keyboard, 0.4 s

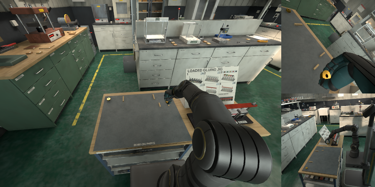R 173 482 465, 0 100 0, -23 0 97, 19, tips 13 23 104, 17 53 105, 3 55 105. Base. Camera 632, 0 67 75, 100 0 0

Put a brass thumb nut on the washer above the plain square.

> d89 r15 s19 e4 x15
